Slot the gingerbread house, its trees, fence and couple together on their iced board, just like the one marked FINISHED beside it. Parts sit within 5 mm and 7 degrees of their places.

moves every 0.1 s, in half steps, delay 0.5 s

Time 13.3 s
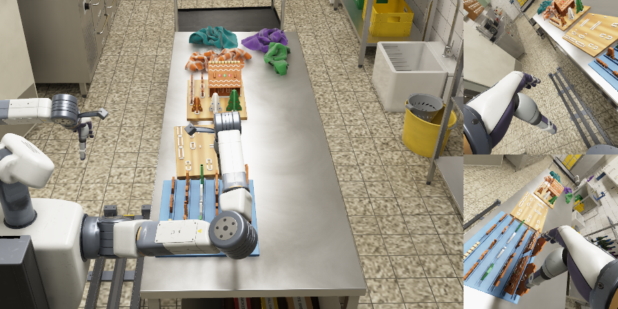C536 R494758598500600500498500600096t515488623i521606624m504606625r487607622l472604602e503739498 L389757616500600500502500400096t515512623i521394624m504394625r487393622l472396602e306720592

hold
B500500498
B501500493
B503500487
B505500479
B506500472
B507500466
B508501460
B510501454
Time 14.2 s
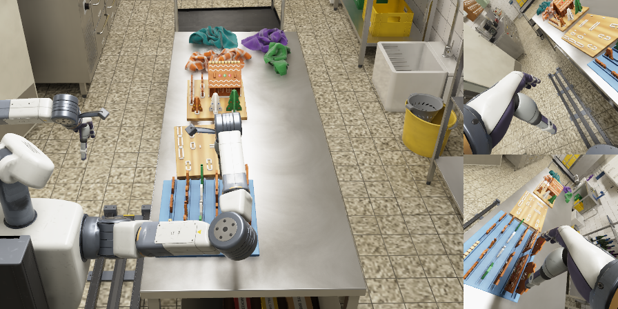C536 R495758597500600500499500600096t515488623i521606624m504606625r487607622l472604602e503739497 L390757616500600500501500400096t515512623i521394624m504394625r487393622l472396602e307720593

B511501448
B513502442
B515503436
B516504432
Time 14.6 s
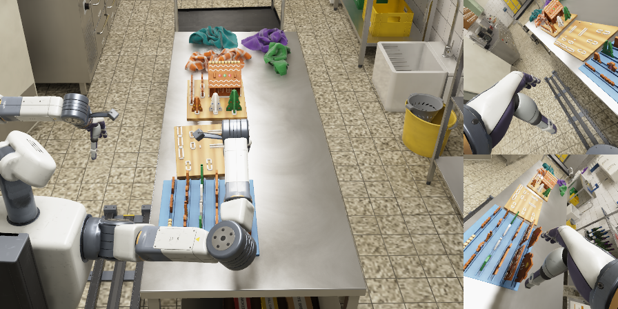C536 R503758589500600500508500600096t515488623i521606624m504606625r487607622l472604602e502740489 L400757616500600500492500400096t515512623i521394624m504394625r487393622l472396602e314720600

B517505428
B518506424
B519508421
B519509419
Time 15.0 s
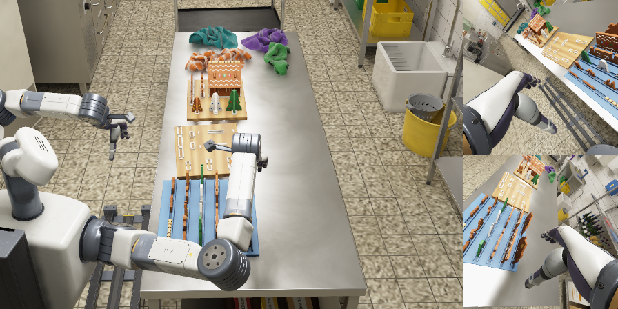C536 R514758571500600500524500597096t515488623i521606624m504606625r487607622l472604602e497740474 L417757615500600500476500403096t515512623i521394624m504394625r487393622l472396602e329720612

B519511417
B519513416
B519514414
B519515413
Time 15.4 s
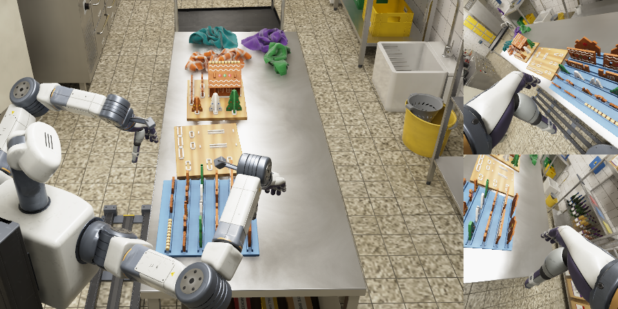C536 R523758546500600500544500590096t515488623i521606624m504606625r487607622l472604602e486740456 L438757610500600500456500410096t515512623i521394624m504394625r487393622l472396602e351720626

B517516414
B516517413
B514517417
B513518417
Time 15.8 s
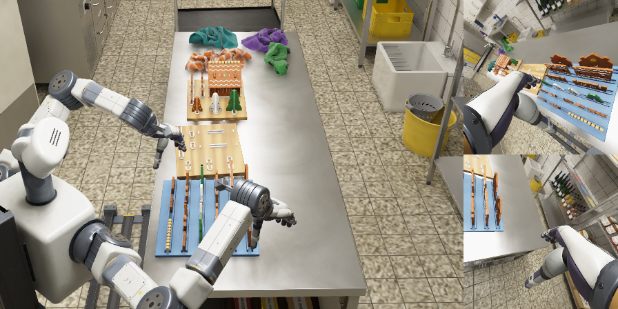C536 R525758517500600500565500576096t515488623i521606624m504606625r487607622l472604602e467740439 L457757600500600500435500424096t515512623i521394624m504394625r487393622l472396602e377720637

B511518419
B509517424
B508516426
B506515431
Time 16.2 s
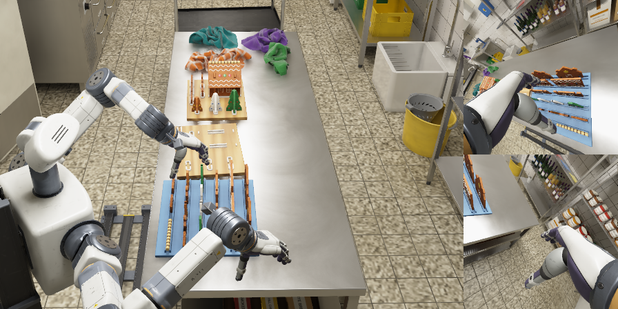C536 R516758488500600500582500557096t515488623i521606624m504606625r487607622l472604602e441740427 L472757585500600500418500443096t515512623i521394624m504394625r487393622l472396602e404720641

B504515434
B504514439
B503512445
B502510451
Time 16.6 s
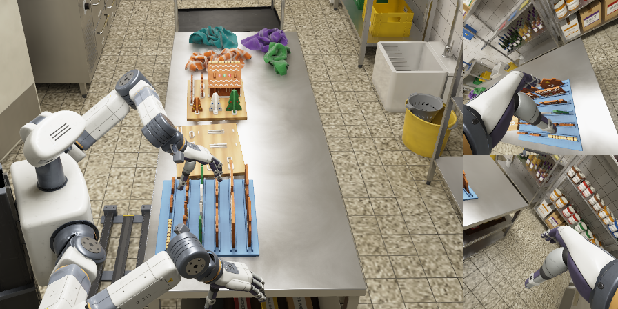C536 R500758464500600500593500536096t515488623i521606624m504606625r487607622l472604602e412740422 L480757569500600500407500464096t515512623i521394624m504394625r487393622l472396602e427720639

B501509456
B501508462
B501506469
B500505476
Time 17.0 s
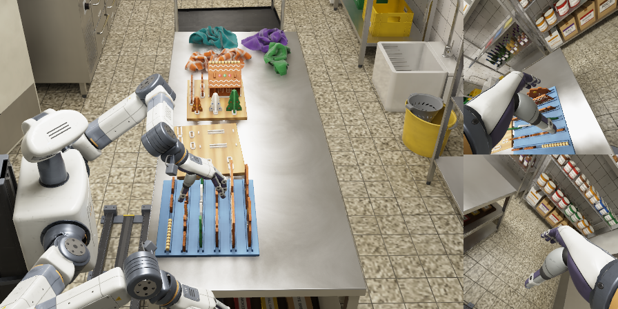C536 R481758447500600500598500518096t515488623i521606624m504606625r487607622l472604602e386740422 L481757553500600500402500482096t515512623i521394624m504394625r487393622l472396602e444720632

B500503483
B500502489
hold
hold
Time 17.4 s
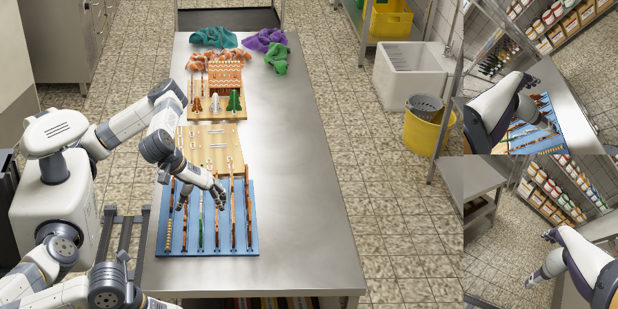C536 R466758437500600500600500505096t515488623i521606624m504606625r487607622l472604602e368740425 L480757543500600500400500495096t515512623i521394624m504394625r487393622l472396602e454720625

hold
hold
hold
hold
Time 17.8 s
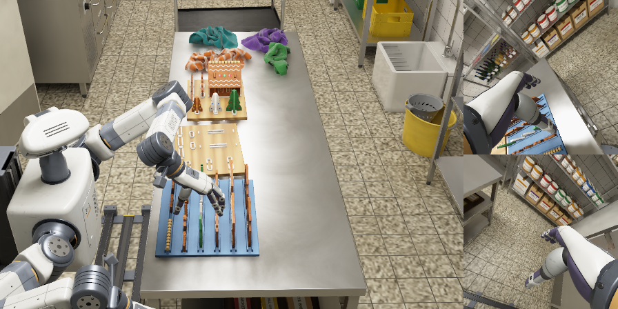C536 R461758434500600500600500501096t515488623i521606624m504606625r487607622l472604602e361740427 L479757539500600500400500499096t515512623i521394624m504394625r487393622l472396602e457720622

hold
R500496500
R500492500e500492500 Le502496501
R500490500e500488500
R500488500e500486500 L500502500e504492501
R500484500e500484500 Le504492501
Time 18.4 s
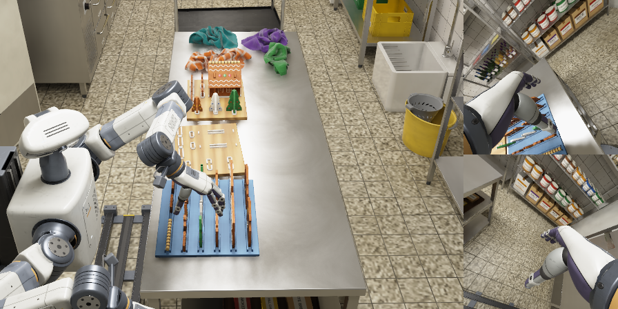C536 R461758434500600500600500501096t515488623i521606624m504606625r487607622l472604602e361739427 L479757539500600500400500499096t515512623i521394624m504394625r487393622l472396602e457720622

R500480500e500480500 Le506488502
R500476500e500476500 Le506486500
R500476500e500474500 Le508484501
R500472500e500470500 Le508484501
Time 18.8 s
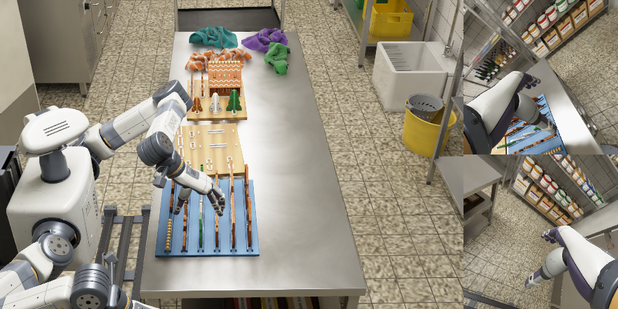C536 R461756434500600500600500501096t515488623i521606624m504606625r487607622l472604602e361738427 L480757539500600500400500499096t515512623i521394624m504394625r487393622l472396602e458719622

R500470500e500468500 Le508482501
R500466500e500466500 Le508482501
R500464500e500462500 Le508478501
R500462500e500460500 Le508478501
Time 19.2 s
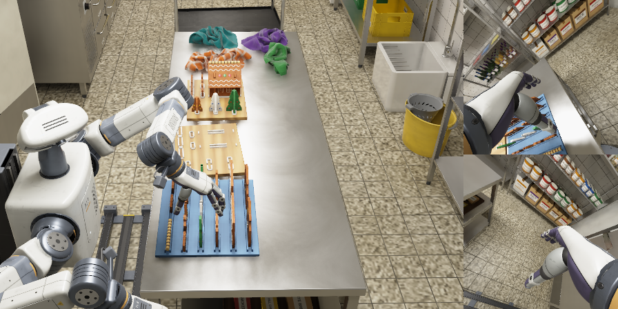C536 R461752434500600500600500501096t515488623i521606624m504606625r487607622l472604602e361734427 L480757539500600500400500499096t515512623i521394624m504394625r487393622l472396602e459717622

R500460500e500460500 L500502500e509478499
R500458500e500458500 Le509478499
R500456500e500456500 Le509476499
R500456500e500458500 Le509476499
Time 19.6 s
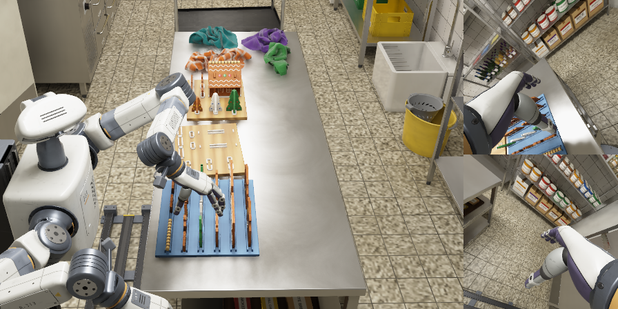C536 R461746434500600500600500501096t515488623i521606624m504606625r487607622l472604602e361728427 L480757539500600500400500499096t515512623i521394624m504394625r487393622l472396602e460713623

R500454500e503458499 Le509476499
R500452500e503456499 Le510476497
R500452500e500454500 Le510476497
R500452500e500452500 Le508476497
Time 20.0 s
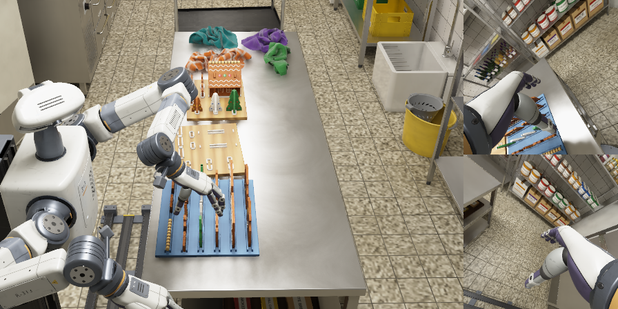C536 R461736434500600500600500501096t515488623i521606624m504606625r487607622l472604602e361717427 L480757539500600500400500499096t515512623i521394624m504394625r487393622l472396602e463707623

R500454500e502456501 Le508478497
R500454500e502458501 Le508478497
R500458500e500460500 Le508480497
R500458500e500458500 Le508480497
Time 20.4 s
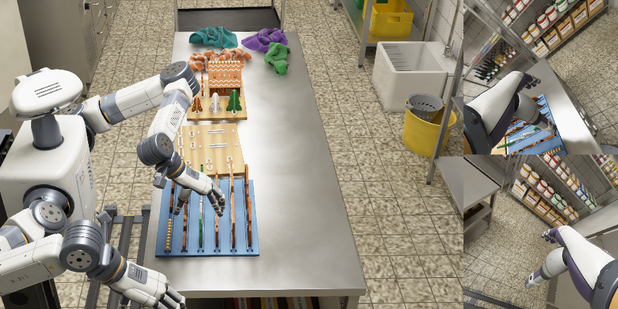C536 R461726434500600500600500501096t515488623i521606624m504606625r487607622l472604602e361707427 L480757539500600500400500499096t515512623i521394624m504394625r487393622l472396602e464702622

R500458500e500458500 Le508478497
R500456500e500456500 Le506478496
R500458500e500458500 Le506480496
R500460500e500460500 Le506480496
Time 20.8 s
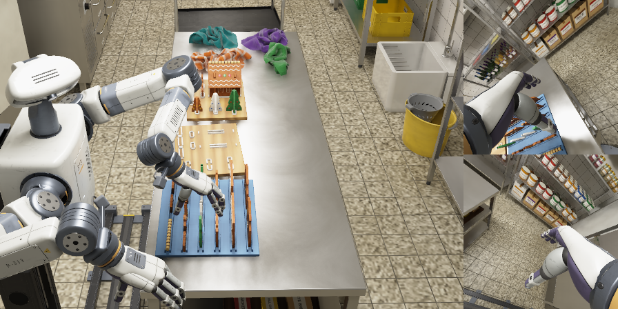C536 R461718434500600500600500501096t515488623i521606624m504606625r487607622l472604602e361701427 L480757539500600500400500499096t515512623i521394624m504394625r487393622l472396602e466699622

R500462500e500460500 L498500499e506480496
R500462500e500460500 Le506480496
R500462500e500460500 Le506482496
R500464500e498462499 L500498500e506482496
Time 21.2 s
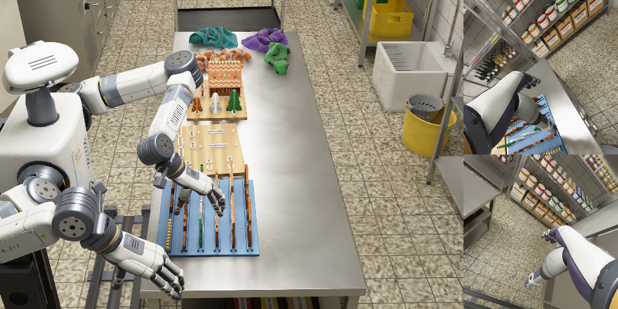C536 R461708434500600500600500501096t515488623i521606624m504606625r487607622l472604602e361690427 L480757539500600500400500499096t515512623i521394624m504394625r487393622l472396602e467693620

R500466500e497460501 Le504480495
R500470500e497462501 Le504482495
R500474500e498468499 Le503486497
R500474500e500474500 Le503488497
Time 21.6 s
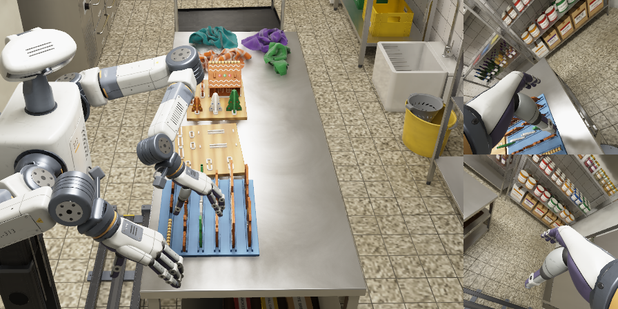C536 R461700434500600500600500501096t515488623i521606624m504606625r487607622l472604602e361683427 L479757539500600500400500499096t515512623i521394624m504394625r487393622l472396602e468690620

R500478500e500478500 Le501490498
R500482500e500482500 Le501492498
R500484500e500484500 L500498500
R500488500e500488500
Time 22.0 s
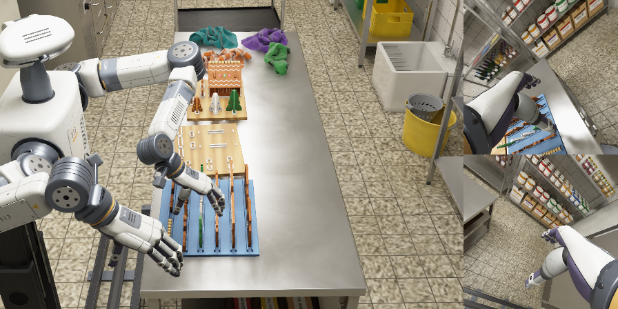C536 R461693434500600500600500501096t515488623i521606624m504606625r487607622l472604602e361675427 L479757539500600500400500499096t515512623i521394624m504394625r487393622l472396602e469687618

R500490500
hold
hold
hold
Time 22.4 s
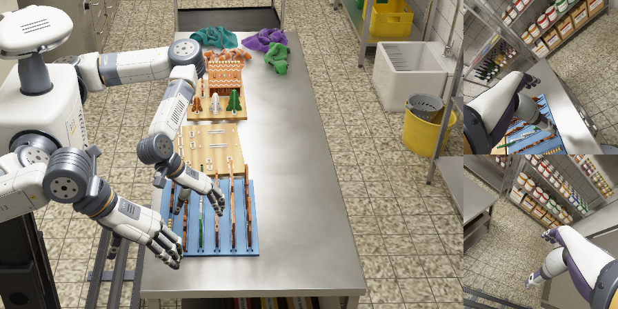C536 R461689434500600500600500501096t515488623i521606624m504606625r487607622l472604602e361670427 L480757539500600500400500499096t515512623i521394624m504394625r487393622l472396602e470684618

hold
Li501500500r500505501
Lm501500500r500528499l501515506
Li502500500m502500500r501560478l505546502
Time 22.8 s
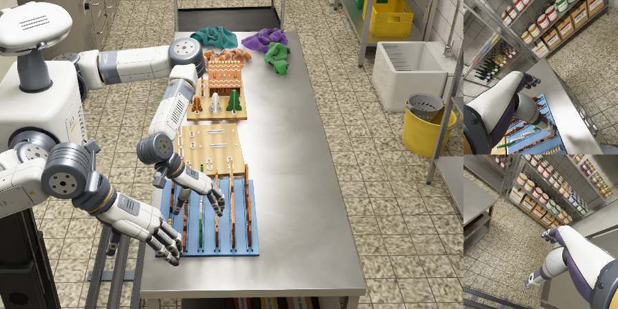C536 R461687434500600500600500501096t515488623i521606624m504606625r487607622l472604602e361669427 L479757539500600500400500499096t515512623i521394624m504394625r487393622l472396602e470684617

Lr502558452l507563477
Lr504533448l506546454
Lr502507467l503517460
Ll501500479
Lr500500498
Lr500500499l501500497
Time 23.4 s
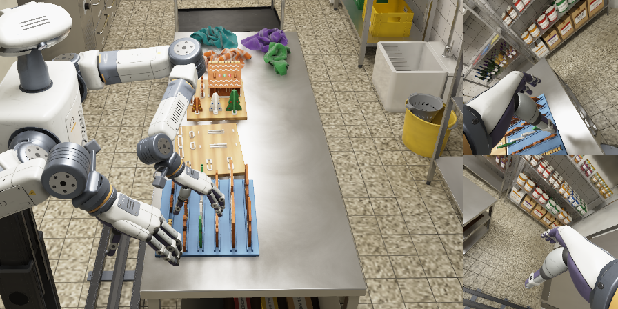C536 R461687434500600500600500501096t515488623i521606624m504606625r487607622l472604602e361669427 L479757539500600500400500499096t515512623i522395624m505394625r486427619l473416609e470684617

L499500497497498503500
L495504492492496505500e500498500
L491506486483492511500l500500499e499496502
L485508477475488514500e500492506
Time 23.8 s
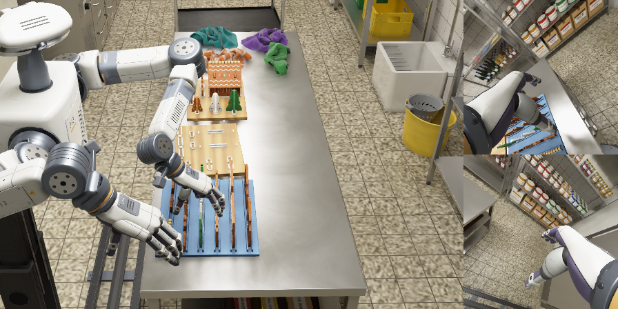C536 R461687434500600500600500501096t515488623i521606624m504606625r487607622l472604602e361669427 L480757539500600500400500499096t515512623i523394624m506394625r490460567l478461563e470684617

L481508471467484519500e499494513
L477506465462480526500e498492510
L473502459455474534500e498488516
L471496454451468539500e498490516
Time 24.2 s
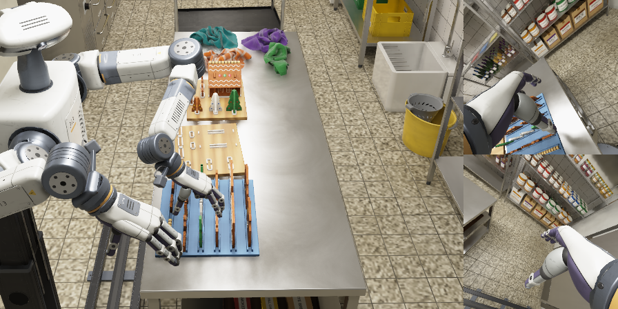C536 R461687434500600500600500501096t515488623i521606624m504606625r487607622l472604602e361669427 L479757538498600497400498498096t515512623i523394624m506394625r490460566l479461560e470684618

L469488453448464544500e498494516
L469480452445460552500e497490518
L474468451443456557500e496488520
L478458453443452564500e496486522
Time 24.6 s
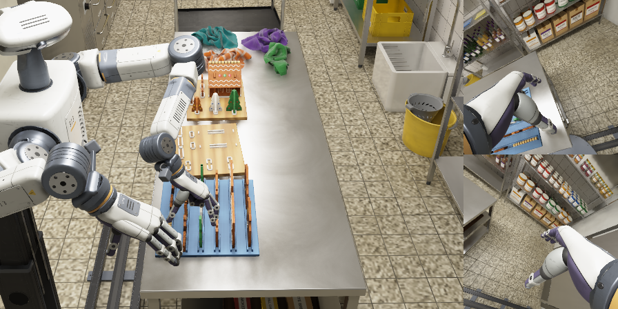C536 R461687434500600500600500501096t515488623i521606624m504606625r487607622l472604602e361668427 L475759532486596474402483489096t515512623i523394624m506394625r490460566l479461560e470682619

L483448457445450571500e495490517
L490438460445450575500e495486519
L500432468447452576500e495488519
L506426474448456578500e495490519
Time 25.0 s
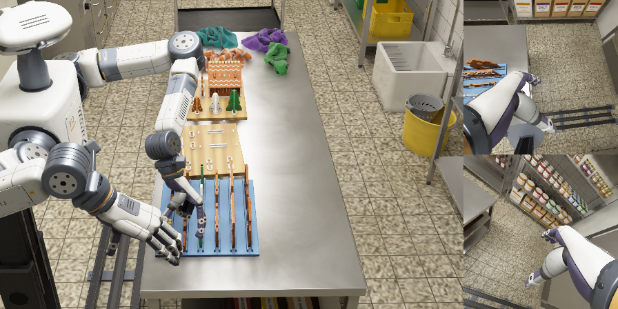C536 R461687434500600500600500501096t515488623i521606624m504606625r487607622l472604602e361668427 L468756520471572437418447478096t515512623i523394624m506394625r490460566l479461560e469680622

L514424482450460579500e495490519
L521424489452464578500e493488519
L526424495453468576500e495490519
L528428500455472571500e494490515
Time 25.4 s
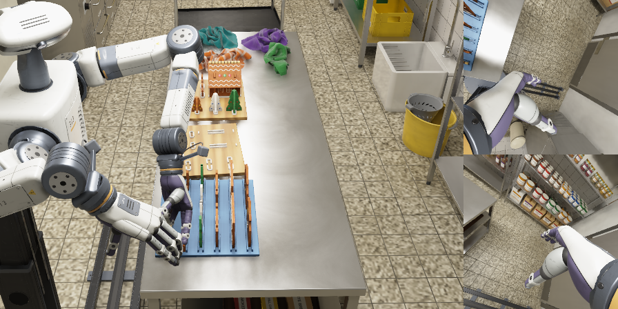C536 R461687434500600500600500501096t515488623i521606624m504606625r487607622l472604602e361668427 L464743509476524406462409486096t515512623i523394624m506394625r490460566l479461560e468678626

L528436506460478564500e495494513
L531440510462482558500e496492511
L527450513466488549500e497496514
L523458513471490540500e497498507
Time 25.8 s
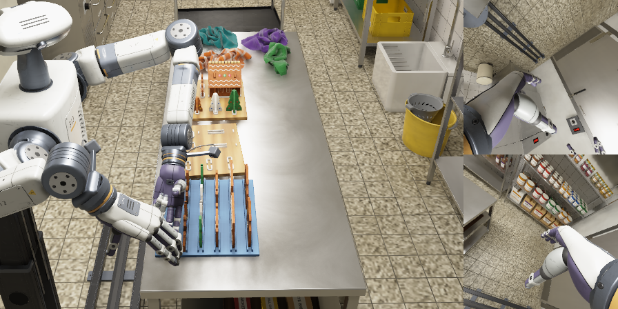C536 R461687434500600500600500501096t515488623i521606624m504606625r487607622l472604602e361668427 L468726505505483402518403518096t515512623i523394624m506394625r490460566l479461560e467675630

L519466512477492532500e497498507
L513476510483496521500e499500504
L509486505489498513500e499498502
L504494501e500498500
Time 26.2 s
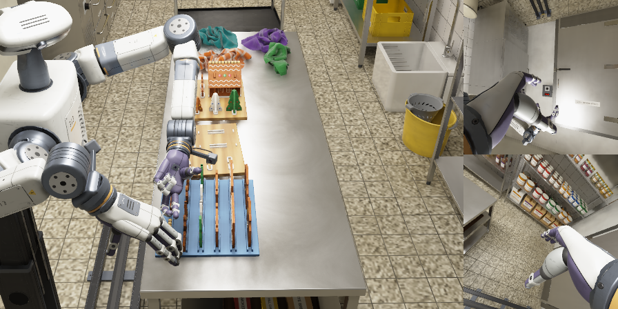C536 R461687434500600500600500501096t515488623i521606624m504606625r487607622l472604602e361668427 L475711506535464413553431550096t515512623i523394624m506394625r490460566l479461560e466673633

Le500502500
hold
hold
hold
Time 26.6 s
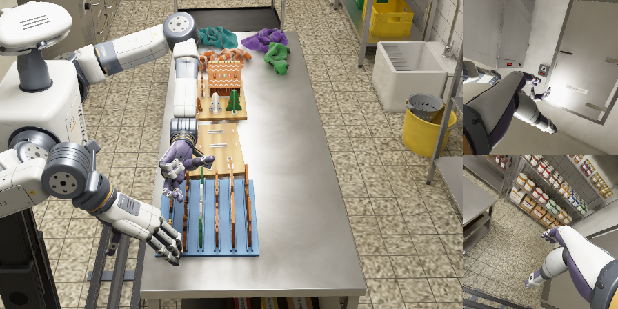C536 R461687434500600500600500501096t515488623i521606624m504606625r487607622l472604602e361668427 L480704509549460422564455563096t515512623i523394624m506394625r490460566l479461560e465672635

L502498501499500502500
L506492502495498509500
L514486503487494516500
L523480507481490527500
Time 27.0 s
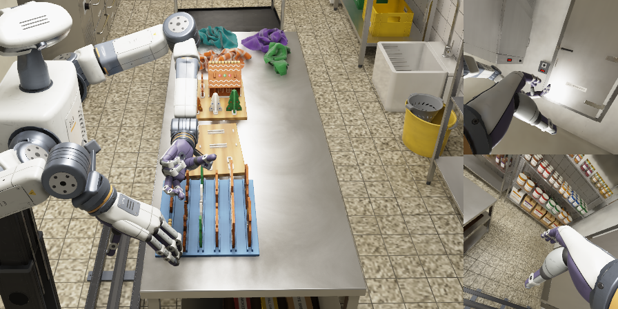C536 R461687434500600500600500501096t515488623i521606624m504606625r487607622l472604602e361669427 L480703509550460423564458564096t515512623i523394624m506394625r490460566l479461560e465672635

L535476514475486537500
L548472521467480545500
L561474530460476553500
L573480544455472560500
L586494559452468567500
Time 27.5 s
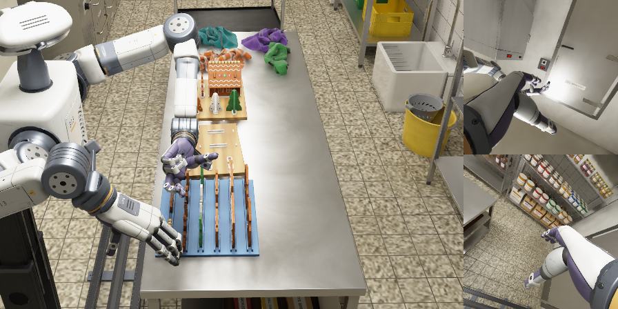C536 R461687434500600500600500501096t515488623i521606624m504606625r487607622l472604602e361669427 L482701510554459426566465567096t515512623i523394624m506394625r490460566l479461560e466674636

L597512576448462572500
L602536591447456576500
L600562606446452582500
L590588617448450583500
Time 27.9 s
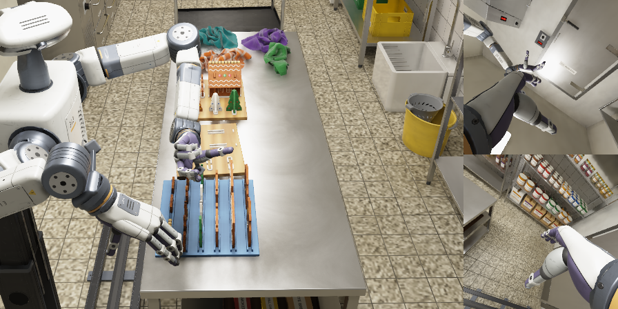C536 R461687434500600500600500501096t515488623i521606624m504606625r487607622l472604602e361669427 L492696515575465443561502579096t515512623i523394624m506394625r490460566l479461560e467684639

L574614625450446584500e473584530
L551632629455444583500e468582533
L525640623462446582500e464574531
L502636615470452576500e462566532
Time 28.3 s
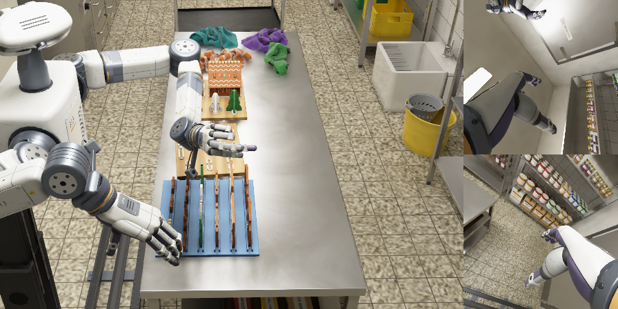C536 R461687434500600500600500501096t515488623i521606624m504606625r487607622l472604602e361669427 L513699531597495474524555580096t515512623i523394624m506394625r490460566l479461560e466698645

L483626605474456572500e460558532
L470608593478464567500e460548532
L460590581482472562500e460540532
L456572569485478554500e463532529
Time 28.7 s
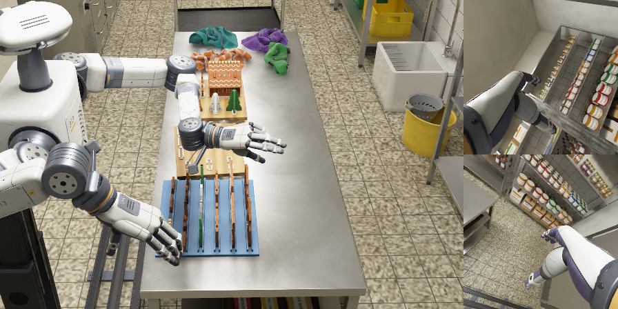C536 R461687434500600500600500501096t515488623i521606624m504606625r487607622l472604602e361668427 L528724558587550502456574551096t515512623i523394624m506394625r490460566l479461560e460715652

L455558555488484547500e467526524
L457546543489488539500e470522521
L464534533490490532500e475516516
L471524525492492525500e480512514
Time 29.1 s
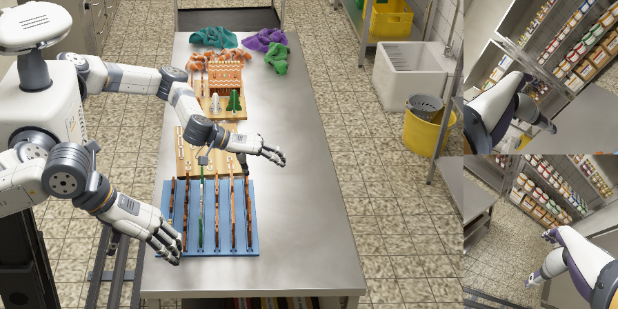C536 R461687434500600500600500501096t515488623i521606624m504606625r487607622l472604602e361668427 L524752581547588510412545517096t515512623i523394624m506394625r490460566l479461560e452727659

L479516515495496517500
L488508508
hold
hold
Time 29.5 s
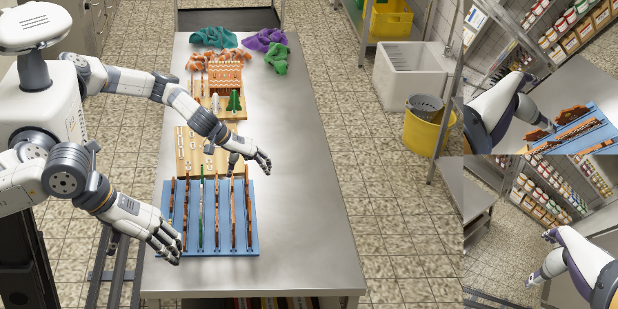C536 R461687434500600500600500501096t515488623i521606624m504606625r487607622l472604602e361669427 L514765593513599504401513502096t515512623i523394624m506394625r490460566l479461560e444733665

hold
L493514512t500492501i500511501m500508500
L483528528t500488501i500515501m500512500
L469532552t500487501i501513500m500512500
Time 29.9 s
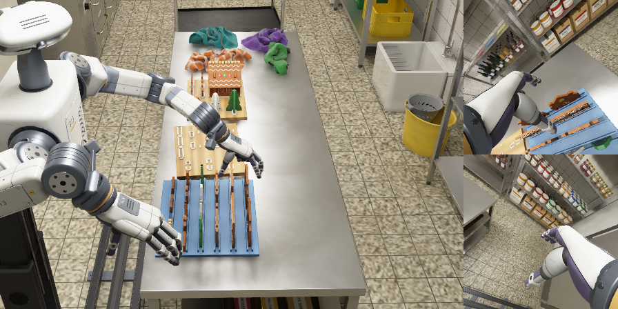C536 R461687434500600500600500501096t515488623i521606624m504606625r487607622l472604602e361668427 L508769596500600500400500498096t515512623i523394624m506394625r490460566l479461560e441735667

L459526572t500488500i501511500m500512500
L451522588t500487500i500512500m500512500
L447522593t500488500i500512500m500512500
L447520593499500502500t500488500i500512500m500512500
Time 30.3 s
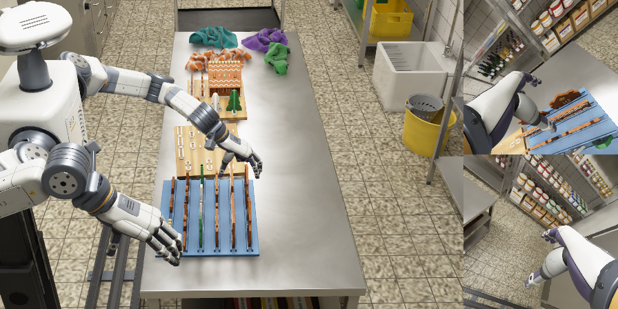C536 R461687434500600500600500501096t515488623i521606624m504606625r487607622l472604602e361668427 L508771598500600500400500498092t515508624i523402626m506398625r490460566l479461560e440735668

L447520593t500489500i500512500m500512500
L447524593t500490500i500512500m500512500
L447528591t500491500i500505500m500511500
L449534587t500492500i500504500m500505500
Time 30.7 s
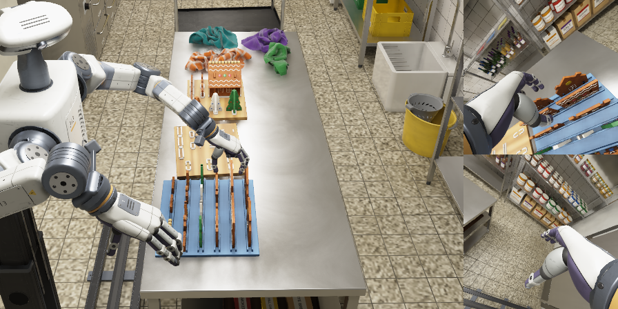C536 R461687434500600500600500501096t515488623i521606624m504606625r487607622l472604602e361668427 L499776613501600500400501498060t515491624i524418625m506414625r490460566l479461560e428733679

L453542582t500497500m500504500
L462550569t500501500i500501500m500501500
L471556553t500494498i499504499m500505499r500500499l500500499
L484552530t500499500i500501500m500501500r499500500l501500500
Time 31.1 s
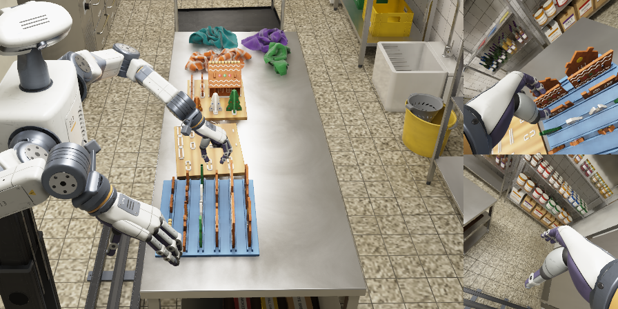C536 R461687434500600500600500501096t515488623i521606624m504606625r487607622l472604602e361668427 L487781633500600500400500498032t515478624i524433625m506430625r490460566l479461560e409723693

L492542514t501493499i500503499m500503499r500500499l500500499
L499524504t500501500i500498500m501498500r500500501l500500501
L499508502t500501500
L500500500
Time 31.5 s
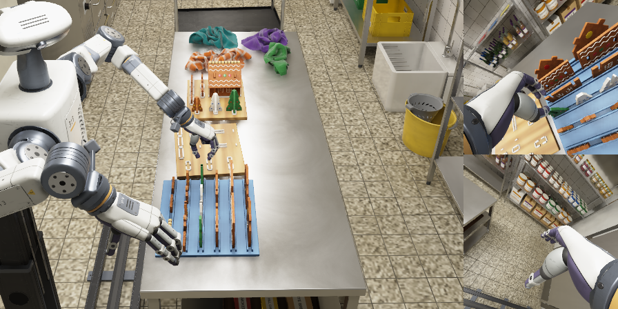C536 R461687434500600500600500501096t515488623i521606624m504606625r487607622l472604602e361668427 L478790649500600500400500498024t515474624i524435625m506434625r490460566l479461560e396711699

Lt500501501
hold
hold
Le492510499
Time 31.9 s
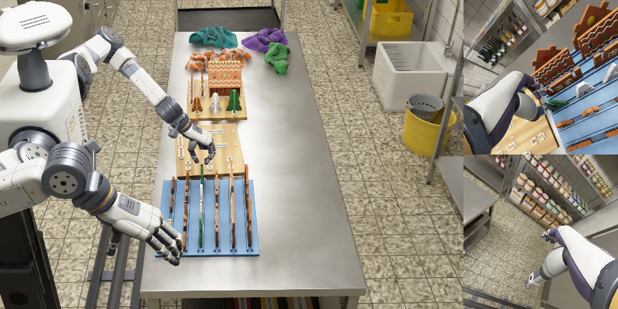C536 R461687434500600500600500501096t515488623i521606624m504606625r487607622l472604602e361668427 L477798652500600500400500498018t515470624i523436625m506436625r490460566l479461559e395712699

Le484522496
Le483526495
L500500500e481528495
Le479530494
Le476536491
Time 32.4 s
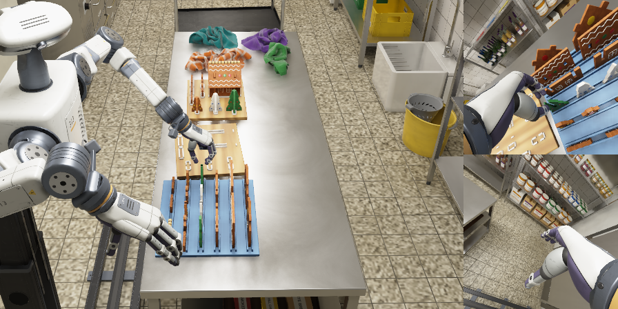C536 R461687434500600500600500501096t515488623i521606624m504606625r487607622l472604602e361668427 L477798652500600500400500498021t515471625i523435625m507435625r490460566l479461560e395712699

Le473542487
Le468550483
Le466556478
L500500500e463562473
